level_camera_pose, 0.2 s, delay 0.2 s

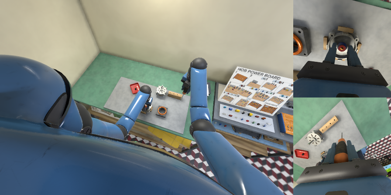R 261 671 440, 0 100 -1, 71 0 -71, 30. L -7 872 419, 0 100 0, -94 0 33, 34. Base. Head 25 60. Camera 912, 0 87 49, 100 0 0
R565668360500600499571500429030 L498718355500600500406500533034 B500500500 E500500

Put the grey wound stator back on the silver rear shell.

R565668360500600499571500429024 L498718355500600500406500533028 E499500
